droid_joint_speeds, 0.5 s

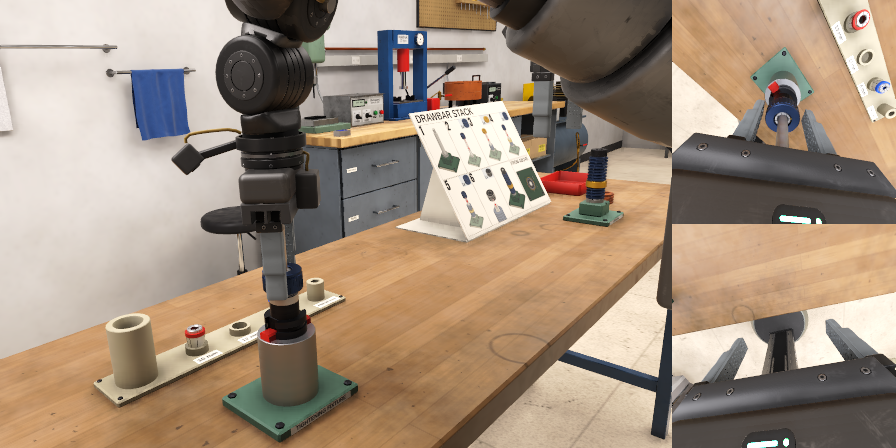R joints 151 18 -115 135 -45 38 -150, 330 -121 1072, 0 0 -100, 0 -100 0, 110. L joints 128 41 -127 121 -67 19 -157, 456 305 948, -1 0 -100, 62 -78 0, 53. Torso joints 650. Base. Camera 45 660 1154, 65 -71 -27, -74 -67 -4

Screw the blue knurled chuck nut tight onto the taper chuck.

[0.00, 0.00, 0.00, 0.00, 0.00, 0.00, 0.00, 0.00, -0.06, 0.03, 0.10, 0.00, -0.09, -0.02, 1.40, 0.51, 0.000, 0.000, 0.000, 0.000]
